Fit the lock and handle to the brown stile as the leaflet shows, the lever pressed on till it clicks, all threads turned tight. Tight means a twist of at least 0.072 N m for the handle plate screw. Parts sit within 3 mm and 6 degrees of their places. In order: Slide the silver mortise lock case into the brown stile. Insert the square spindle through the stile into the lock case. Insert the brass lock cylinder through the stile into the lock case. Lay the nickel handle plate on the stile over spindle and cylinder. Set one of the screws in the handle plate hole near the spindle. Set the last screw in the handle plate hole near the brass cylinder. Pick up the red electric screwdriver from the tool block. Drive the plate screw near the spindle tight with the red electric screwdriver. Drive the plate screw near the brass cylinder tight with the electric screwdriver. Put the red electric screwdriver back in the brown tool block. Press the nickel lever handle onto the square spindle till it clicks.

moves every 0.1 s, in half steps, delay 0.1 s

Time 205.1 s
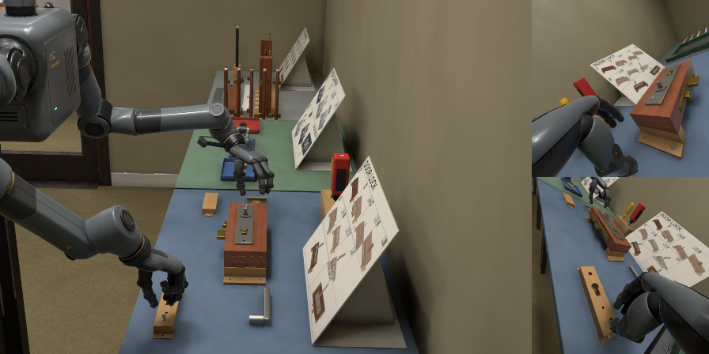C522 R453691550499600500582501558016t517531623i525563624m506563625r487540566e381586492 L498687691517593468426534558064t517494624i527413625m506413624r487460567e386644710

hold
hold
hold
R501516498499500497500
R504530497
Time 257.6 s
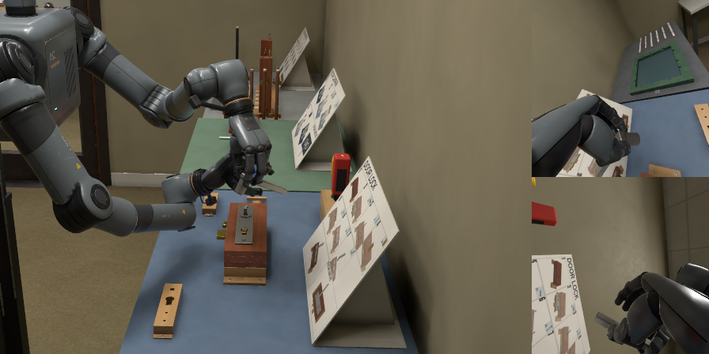C522 R503649609577512438540414532034t517521623i526572625m506572625r487540567e415641555 L494639591498600504444495583014t517469623i525440625m506439624r487458557e437626679

hold
R470498500 L522480501
R441498500 L545458504
R434504500502494505500 L548436517499504497500
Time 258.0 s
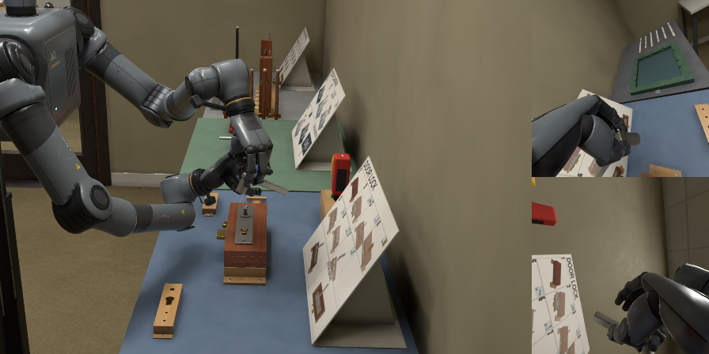C522 R498649610577512438540414533034t517521623i526572625m506572625r487540567e412643553 L497636592498600504444495583014t517469623i525440625m506439624r487458557e440622677

R444510503503490515500 L539422533498510495500
R472518505502486522500 L525418550498514492500
R501524507503482524500 L512422566499516490500
R519526508504478527500 L504444582499520486500
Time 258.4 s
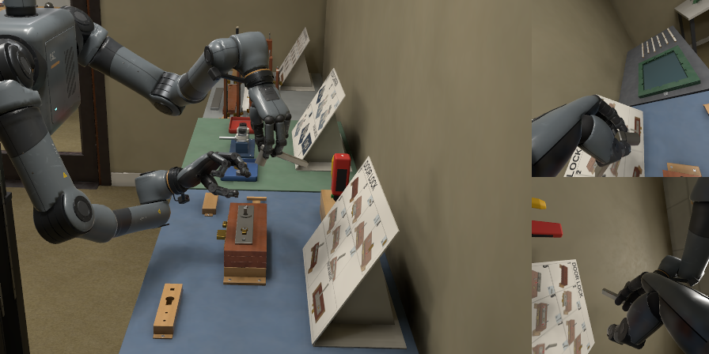C522 R490652611580523445547419535034t517521623i526572625m506572625r487540567e407644546 L505620600503600503451499587014t517469623i525440625m506439624r487458557e444615682

R527526508504478527500e507488470 L500472593500524484500
R528526506504480527500e510486473 L492504598502524483500
R528526506505480528500 L486530597502524483500
R528524506505480528500 L481550590503524481500
